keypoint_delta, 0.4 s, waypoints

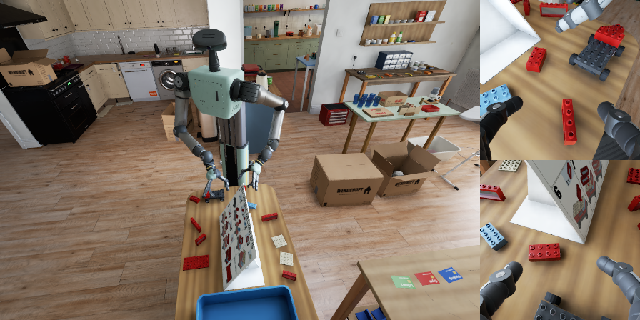R -149 963 940, 36 67 -65, -87 -2 -49, 81, tips 0 -51 145, 23 103 129, 0 48 147, -23 103 129. L 2 984 1047, -64 55 -53, -62 4 78, 82, tips 0 51 145, 23 -100 132, 0 -49 147, -23 -98 133. Base. Camera 1883, -2 61 79, 100 3 0

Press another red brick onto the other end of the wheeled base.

R552533471503502503495500498t500499500i500500500m500500500r500500500 L500500500498501503503500496t500500500i500497497m500499500r500496496 B500500500
